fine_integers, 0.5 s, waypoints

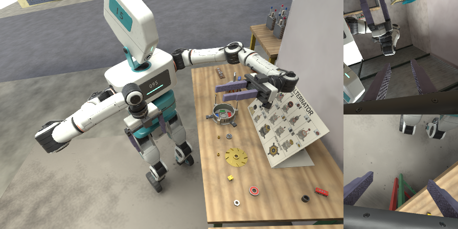R 333 -168 254, 0 0 -100, 0 100 0, 128. L 511 77 459, -39 -91 17, 92 -38 8, 48. Base. Camera 837 -313 887, -62 34 -71, 61 78 -16
33257,-16794,25350,0,31412,23,12800,51115,7660,45869,13688,8222,-15363,4790,0,0,0

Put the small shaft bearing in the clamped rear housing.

33242,-16788,25357,2,31410,18,12800,44581,9393,31573,21131,5524,-9971,4790,15,-3,3
